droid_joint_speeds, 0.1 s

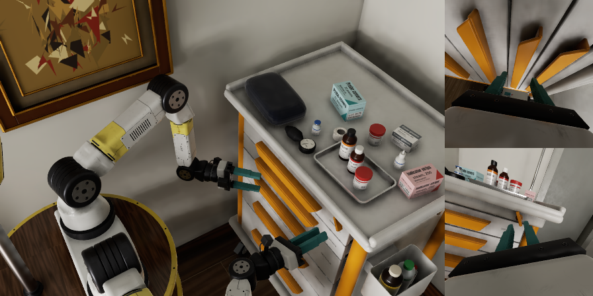R joints -91 -83 -107 136 -23 -49 73, 642 -313 995, 100 0 0, 0 -87 50, 26. L joints 12 66 -3 114 121 86 85, 661 39 856, 70 -72 0, 0 0 100, 60. Camera 37 -841 2157, 33 61 -72, 87 -50 -2

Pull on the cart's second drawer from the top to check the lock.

[0.00, 0.00, 0.00, 0.00, 0.00, 0.00, 0.00, 0.76, -0.13, 0.08, 0.15, -0.31, 0.18, -0.24, 0.12, 0.45]
